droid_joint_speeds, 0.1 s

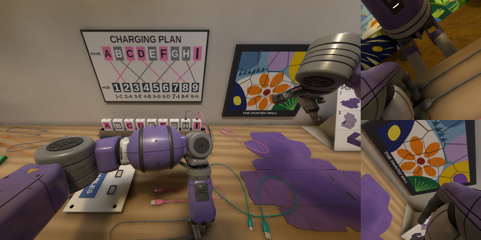R joints 156 61 -113 114 52 -99 49, 530 -387 252, -8 -60 -79, 96 -26 11, 13, tips 15 27 125, 15 66 125, 6 43 75, -10 40 66. L joints 106 12 -90 90 111 -91 -97, 356 -41 -1, 0 0 -100, 100 9 0, 12, tips 17 -28 107, 18 -66 108, 6 -43 75, -10 -40 66. Torso joints 341. Base. Head 0 33. Camera 200 0 442, 84 0 -54, 0 -100 0

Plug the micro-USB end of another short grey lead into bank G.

[0.00, 0.00, 0.00, 0.00, 0.00, 0.00, 0.00, 0.86, 0.000, 0.000, 0.000, 0.000, 0.000, 0.000, 0.000, 0.000, 0.000, 0.000, 0.000, 0.000, 0.00, -0.02, 0.00, -0.06, 0.00, -0.04, -0.07, 0.87, 0.000, 0.000, 0.000, 0.000, 0.000, 0.000, 0.000, 0.000, 0.000, 0.000, 0.000, 0.000, 0.000, 0.000, 0.000, 0.00, 0.00, 0.00]
